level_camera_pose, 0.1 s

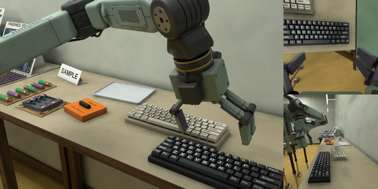R 136 290 493, 32 94 9, 79 -21 -58, 120. Base. Camera 436, 0 39 92, 100 1 0
R534573373532594509579479442120 B500500500

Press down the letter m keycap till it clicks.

done
